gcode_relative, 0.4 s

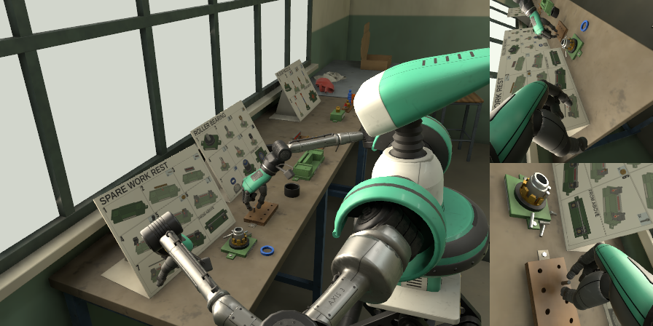R 512 -228 38, 7 -12 -99, 70 72 -4, 6, tips 15 32 125, 15 61 125, 7 43 74, -10 40 66, -21 39 60. L 496 283 147, 42 6 -91, -2 100 6, 39, tips 15 -10 125, 15 -83 126, 6 -44 74, -10 -40 66, -22 -39 59. Base. Camera -14 896 782, 40 -81 -42, -90 -43 -3

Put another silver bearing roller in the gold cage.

T1 G91 G1 X0.0 Y0.0 Z0.0 A0.0 B0.0 C0.0 S0.0
T1 M100 (thumb) 0.1 5.9 0.0
T1 M100 (index) -0.3 -4.6 1.1
T2 G91 G1 X0.0 Y0.0 Z0.0 A0.0 B0.0 C0.0 S38.6
